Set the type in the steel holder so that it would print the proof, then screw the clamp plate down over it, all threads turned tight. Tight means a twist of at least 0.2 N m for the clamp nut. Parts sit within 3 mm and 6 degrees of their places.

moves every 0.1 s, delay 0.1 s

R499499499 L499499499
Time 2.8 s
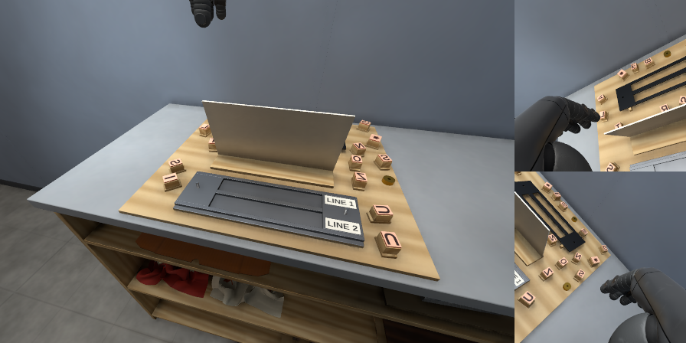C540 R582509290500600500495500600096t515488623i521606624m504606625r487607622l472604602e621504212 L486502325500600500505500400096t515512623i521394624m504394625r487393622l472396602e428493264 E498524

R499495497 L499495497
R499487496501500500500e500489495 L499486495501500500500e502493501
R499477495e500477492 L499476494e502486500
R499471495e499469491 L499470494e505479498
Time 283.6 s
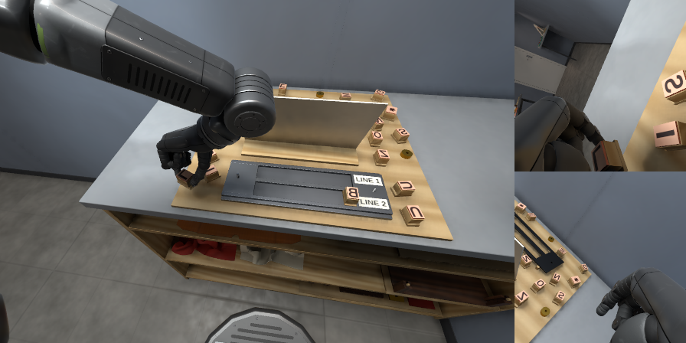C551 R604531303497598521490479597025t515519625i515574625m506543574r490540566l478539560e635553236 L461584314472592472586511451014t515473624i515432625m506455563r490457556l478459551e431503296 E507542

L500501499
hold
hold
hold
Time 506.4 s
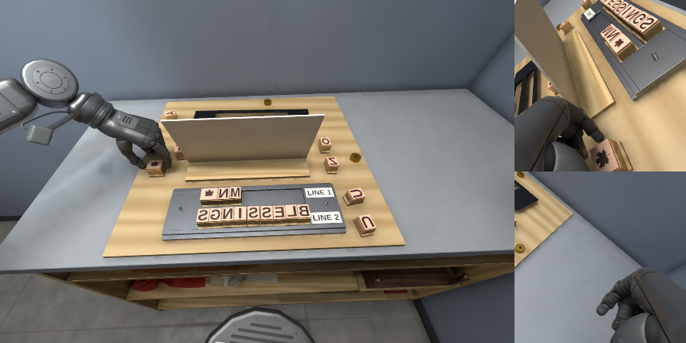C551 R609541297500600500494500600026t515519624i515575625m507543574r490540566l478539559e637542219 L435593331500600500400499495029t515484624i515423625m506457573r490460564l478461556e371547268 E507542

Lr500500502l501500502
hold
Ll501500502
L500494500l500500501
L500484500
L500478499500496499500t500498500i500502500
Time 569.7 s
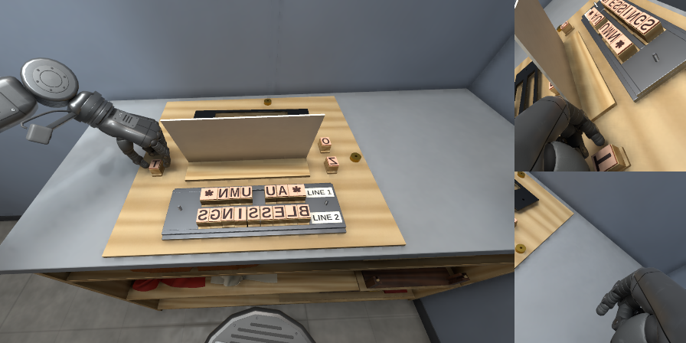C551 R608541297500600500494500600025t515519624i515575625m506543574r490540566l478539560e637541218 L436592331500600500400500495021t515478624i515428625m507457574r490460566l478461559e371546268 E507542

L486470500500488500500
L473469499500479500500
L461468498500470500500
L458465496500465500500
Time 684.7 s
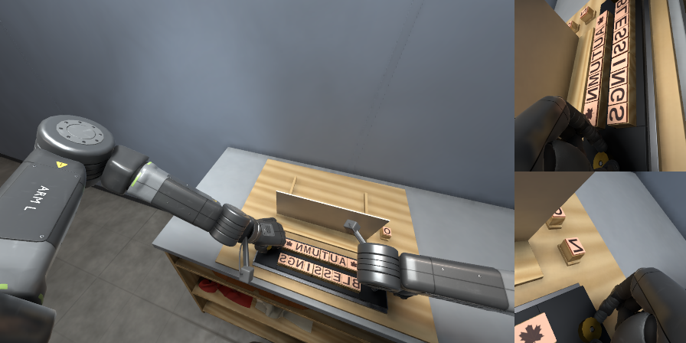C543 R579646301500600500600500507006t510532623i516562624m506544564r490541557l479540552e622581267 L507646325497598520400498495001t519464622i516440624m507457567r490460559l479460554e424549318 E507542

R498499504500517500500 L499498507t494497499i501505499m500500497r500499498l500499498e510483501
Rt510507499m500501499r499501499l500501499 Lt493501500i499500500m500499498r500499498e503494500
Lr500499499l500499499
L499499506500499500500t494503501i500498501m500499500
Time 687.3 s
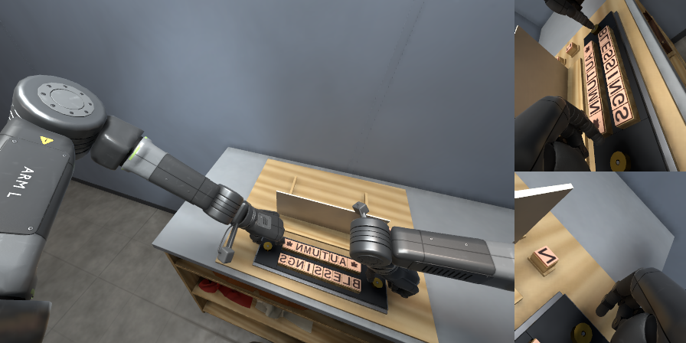C543 R579640301500600500600500492023t515521624i515573625m506544574r490540566l478540559e621575271 L507639326501598521400500507022t515479624i515427626m507457574r490460566l478460559e426538317 E507542

Rt500483502i499518502l501499501
Rt500474500i500526499
Rt501475498i501523497
Rt500484497
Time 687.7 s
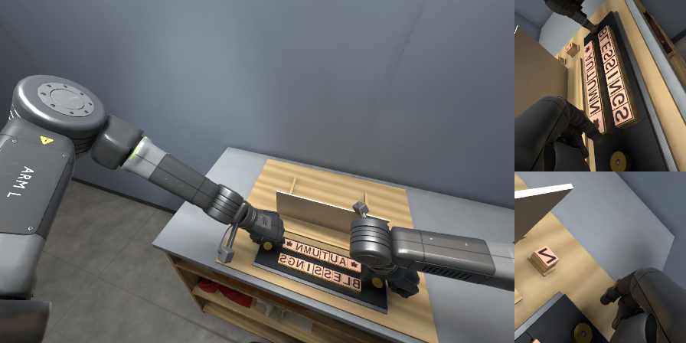C543 R579640301500600500600500492056t515499626i514596626m506544574r490540566l479539560e621575272 L507639326501598521400500507022t515479624i515427626m507457574r490460566l478460559e426538317 E507542

hold
hold
hold
R500499499500494500500t500508501i500496501 L499490499500498500500t499502501i500498500
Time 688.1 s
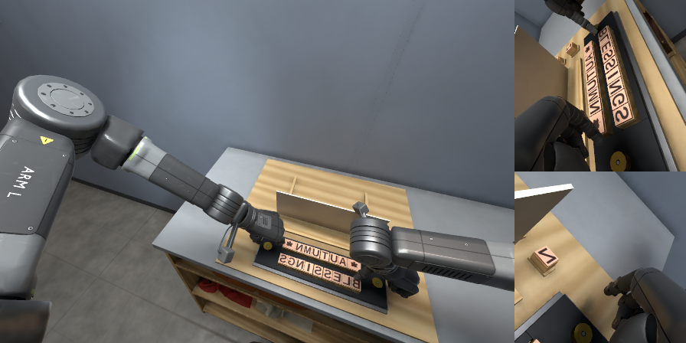C543 R579640301500600500600500492072t515488623i515606624m506544574r490540566l479539560e621575272 L507639326501598521400500507022t515479624i515427626m507457574r490460566l478460559e426538317 E507542

R500499499500487500500t500514501i500491501 L499478499499495500500
R500499500499478499500t500514499i500488501 L499464499499492500500t500501500
R500499500499470499500t500511494i500487496 L498454499498489500500
R501499500498466499500t501511488i500487489e512486487 L497447500498487500500
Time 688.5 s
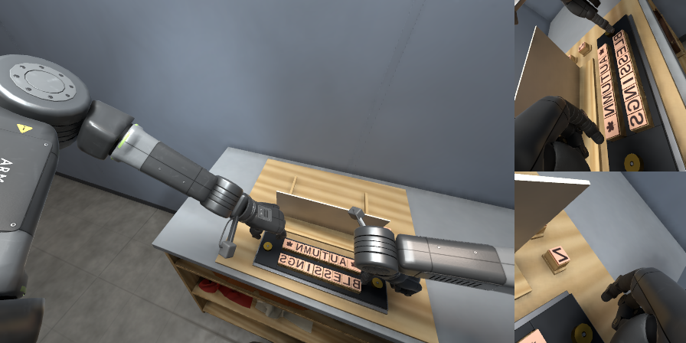C543 R579640301501600499598500521048t515505622i515591624m506544574r490540566l479539560e623573269 L507627326499598519400500497025t515481624i515425626m507457574r490460566l478460559e425527313 E507542

R501499499498464500500t501511485i501487483 L495444500498486500500e496452476
R500499500499464499500t501510488i501489487 L494444500498486500500e489458474
R499500500499463499500i501491494 L492443500498486499500e480469474
R499500500499463499500i500497499 L489444501498486499500e471482477
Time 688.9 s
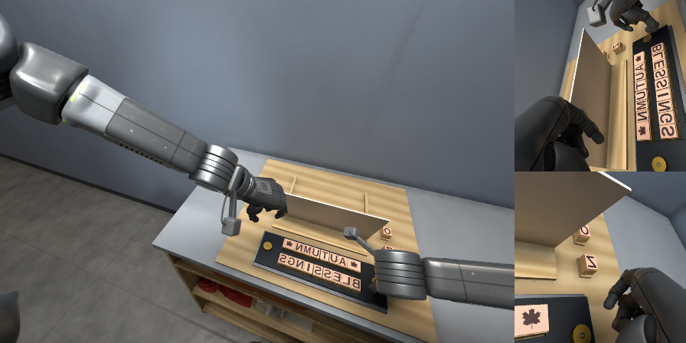C543 R579640302503600497574500567026t516518607i516575608m506544574r490540566l479539560e629567261 L504604327496599516403500477025t515481624i515425626m507457574r490460566l478460559e420510303 E507542

R499500500499464498500t500503500i500499500 L486445501498486500500e464497481
R499500499499464498500t500503499i500498499m500500499r500500499l500500499 L483447501497487500500e465500481
R499501499499463498500t500501500i500498500m499500500l500501500 L480447502497487499500
R499501499500463499500i500499500m499500500l500501500 L476448503498486499500
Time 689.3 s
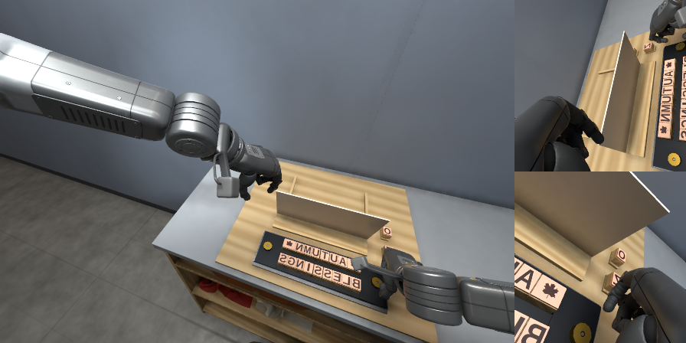C543 R580641302506600497538500593023t516521606i517572607m506544574r490540566l479539559e633563251 L499584327495599512408500461025t515481624i515425626m507457574r490460566l478460559e409509297 E507542

R499501499500464499500t500502500i500497500m500500499r500500499l500500499 L472451503498486499500
R500501499500465499500t500501500i500499500m501500500r500500501l500499500 L467455504498486499500e474495471
R500501499500467498500t500502499i500497499r500501500 L461459505498486499500e473498471
R499500499501474499500t501501500i500501500m500500501r500500501 L456466506498486499500e470510476
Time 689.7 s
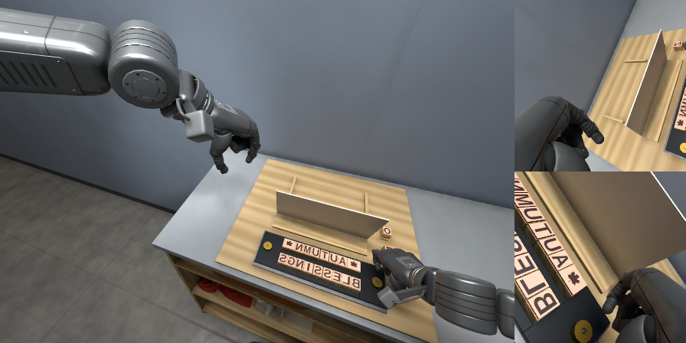C543 R580641302509600501487500599020t516522606i517570607m506544574r490540566l479539559e637560237 L487564328495599509418500443025t515481624i515425626m507457574r490460566l478460559e398506285 E507542

R499499500501482499500 L451473507498486499500e467520480
R499500501500490500500 L447482507498486499500e468525480
R499499501 L444487508498486499500e469530481
L443494508499486499500
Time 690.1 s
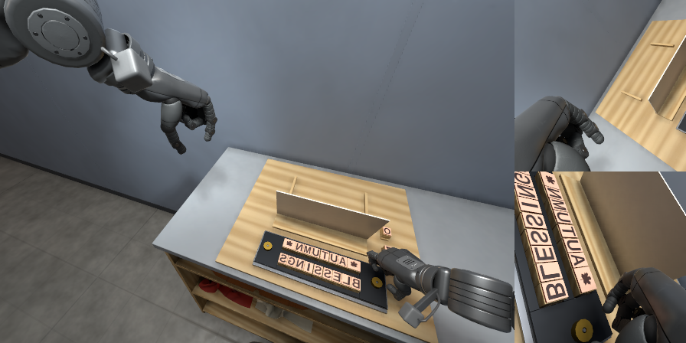C543 R580642302510599504465500594020t517523606i517571607m506544574r490540566l479539559e638558232 L467554330495600505431500428025t515481624i515425626m507457574r490460566l478460559e384512275 E507542

L444498508499486499500
L444499508499486499500
L444500508498486499500
L443500508499486499500
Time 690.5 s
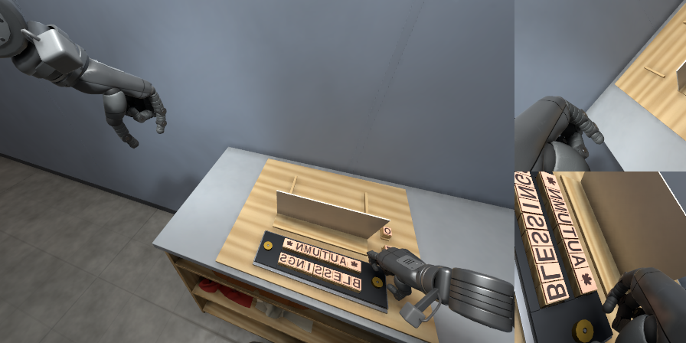C543 R580641302509599504465500594020t517523606i517571607m506544574r490540566l479539559e638558232 L441553334498600502449500414025t515481624i515425626m507457574r490460566l478460559e372529265 E507542

L444500508499486499500
L446500508499487500500
L451500507499488500500
L461500505499490499500
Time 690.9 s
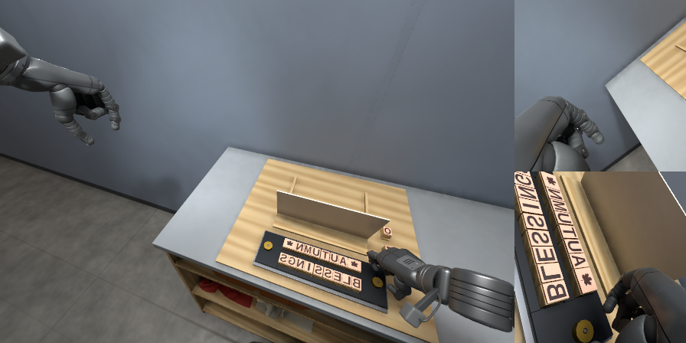C543 R580641302509599504465500594020t517523606i517571607m506544574r490540566l479539559e638558232 L421553336499600500464500407025t515481624i515425626m507457574r490460566l478460559e368538260 E507542

L473500504500493499500
L487499503500496500500
L496499502
L501499500500500501500
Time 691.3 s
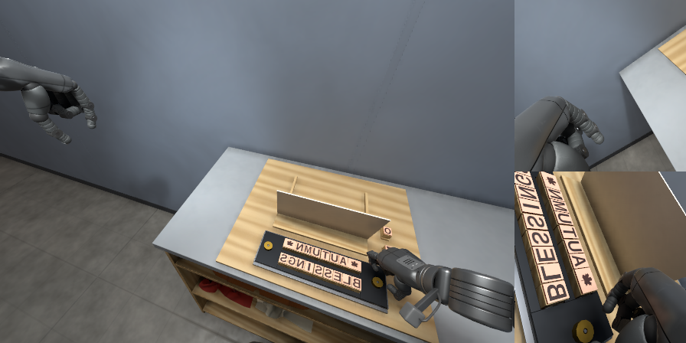C543 R580641302509599504465500594020t517523606i517571607m506544574r490540566l479539559e638558232 L411553337501600500472500404025t515481624i515425626m507457574r490460566l478460559e366543257 E507542

hold
hold
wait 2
R502500501 L502500502
R502501501
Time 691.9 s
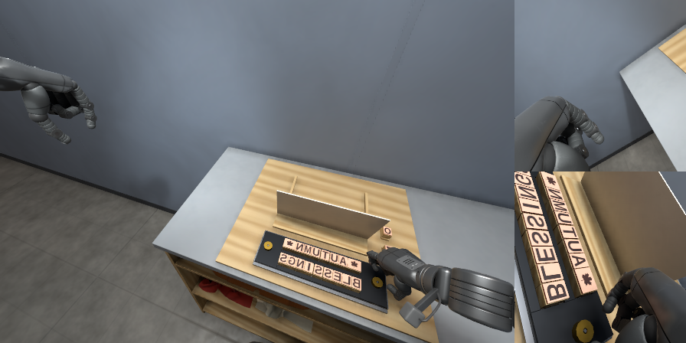C543 R580641302509599504465500594020t517523606i517571607m506544574r490540566l479539559e638558232 L411553337500600500472500404025t515481624i515425626m507457574r490460566l478460559e366543257 E507542

hold
L500499501
hold
hold
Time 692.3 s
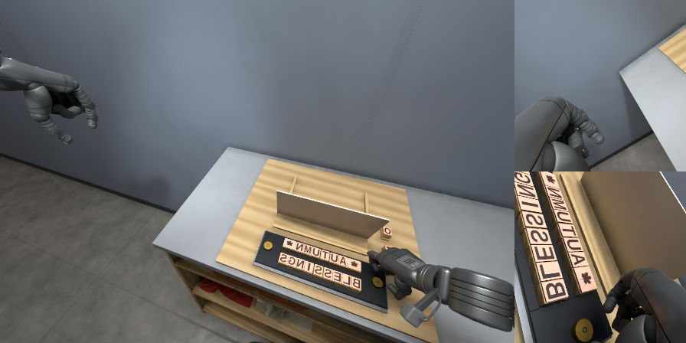C543 R580642302509599504465500594020t517523606i517571607m506544574r490540566l479539559e638558232 L412553337500600500472500404025t515481624i515425626m507457574r490460566l478460559e366542257 E507542

R500507500
R500514500
R501517501i500499500
R501515501i500500501
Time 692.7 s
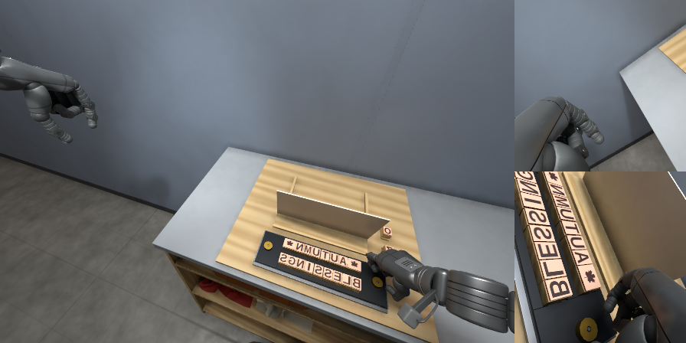C543 R580644302509599504465500594020t517523606i517571607m506544574r490540566l479539559e638559234 L412553337500600500472500404025t515481624i515425626m507457574r490460566l478460559e366542257 E507542

R500511500t500503500i500498500m500500499r500500499
R501507500t499500500i500499500m500499500r499500500
R501504500t500501500m500499500
R500502500t500502500i500497500m500500501
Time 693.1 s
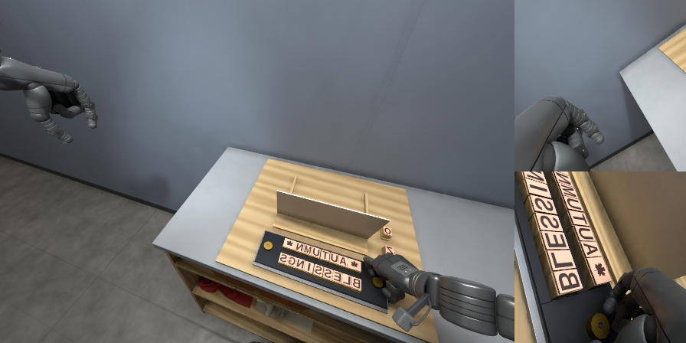C543 R580650302509599504465500594018t517524606i517570608m506543574r490540566l478539559e637561236 L412553337500600500472500404025t515481624i515425626m507457574r490460566l478460559e366542257 E507542

Rt501504500i501495500
Rt501504500i501495500r501500500
Rt500503500i500499500
Rt500502500i500501500
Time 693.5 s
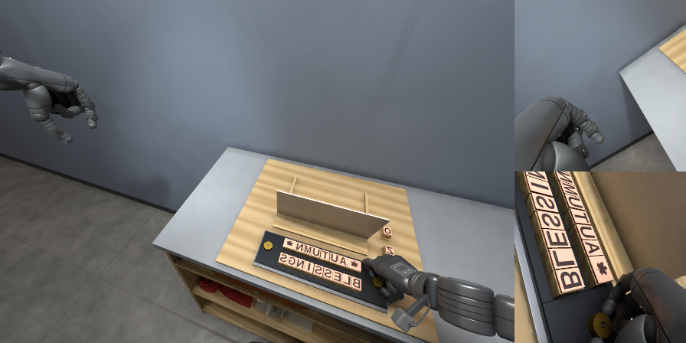C543 R580650302509599504465500594013t518527606i518566608m506543575r490540566l478539559e637561236 L412553337500600500472500404025t515481624i515425626m507457574r490460566l478460559e366542257 E507542

Rt500498500i500499499
Rt500505497i501491496m500500498r500501498l501501499
Rt501513494i503484492m500500497r500500497l501501497
R500500500500503500500t502516493i504482491m500500497
R500499499500515500500t501515494i503484492m500500497r500500497l500500497e499501509
R500500499500528500500t502516493i501483491m500500497r500500497
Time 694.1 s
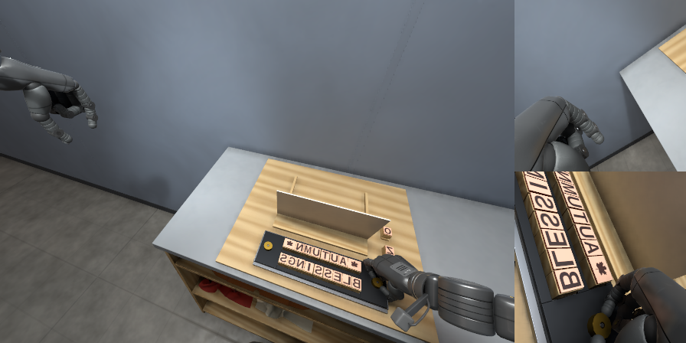C543 R580650302510599504466500594010t517529606i520565607m506543572r491540564l479540557e637561236 L412553337500600500472500404025t515481624i515425626m507457574r490460566l478460559e366542257 E507542

R500500499500536500500t504517491i500482489m500500497l500500498
R501500499500538500500t505515493i503483491m500500497r499500497l501501498
R501500500500538500500t504513493i503485492m500500497l501501498
R501500500500538500500t504514493m500500497r500501497l500501498e487515536
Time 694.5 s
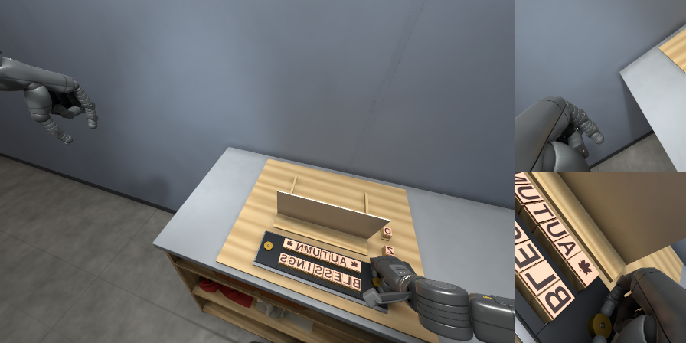C543 R580650302510599499511500599009t515530606i518564607m506544568r490540560l479540554e635565246 L412554337500600500472500404025t515481624i515425626m507457574r490460566l478460559e366542257 E507542

R501500500500538500500t505516492i503483490m500500497l500500498
R501500500500536499500t505517492i503482490m500500497r500501498l500501498
R500500500500523499500t505517491m500501498
R500500500500509500500r499501499l500501499
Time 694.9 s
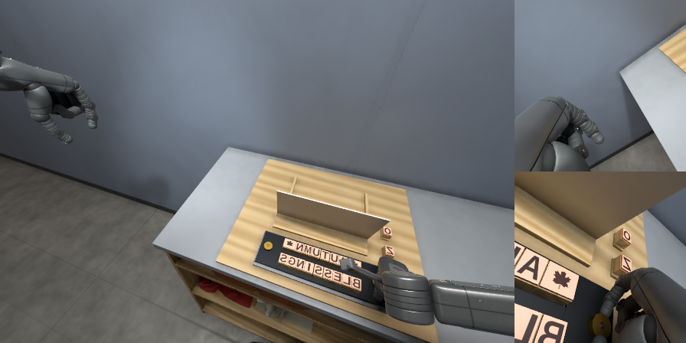C543 R580650301508600494560500580009t515530606i519564607m506544564r490541557l479541552e630572259 L412554337500600500472500404025t515481624i515425626m507457574r490460566l478460559e366542257 E507542

hold
hold
R500500500t507517491r500502499
Rt504509496i500490495r500501500
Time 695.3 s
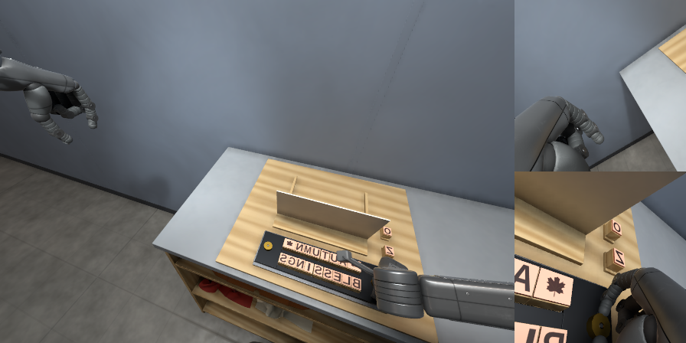C543 R580650301508600494566499575009t514530606i521564607m506544563r490542556l478542551e628573261 L412554337500600500472500404025t515481624i515425626m507457574r490460566l478460559e366542257 E507542

Rt500499500i500499500r500499500
Ri500501500
Rt500498500i500502500
Rt500497500i500502500 L501499500
Rt500497501i500503500
Rt499496500i500504500
Rt501497500i498503500m500499504r500499504l500500503
